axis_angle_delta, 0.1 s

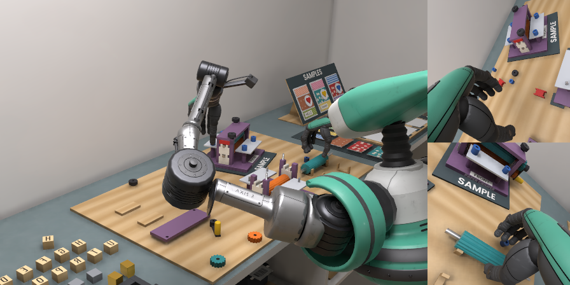R 594 -279 896, -1 0 -100, 97 25 -1, 47, tips 15 16 124, 21 78 125, 4 78 125, -13 79 122, -27 80 109. L 581 161 1049, 0 -1 -100, -90 43 0, 60, tips 15 -10 124, 21 -84 126, 4 -85 125, -13 -84 121, -28 -86 109. Base. Camera -526 974 1566, 75 -56 -37, -59 -81 2

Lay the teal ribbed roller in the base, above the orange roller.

right position: 0.0 0.0 -0.7; gripper: 4.7; thumb: 0.0 0.0 0.0; index: 0.0 0.0 0.0; middle: 0.0 0.0 0.0; ring: 0.0 0.0 0.0; little: 0.0 0.0 0.0
left position: 0.0 0.0 0.0; rotation: 0.35 0.03 0.94 0.1; gripper: 5.9; thumb: 0.0 0.0 0.0; index: 0.0 0.0 0.0; middle: 0.0 0.0 0.0; ring: 0.0 0.1 0.0; little: 0.0 0.0 0.0
base: 0.0 0.0 0.0
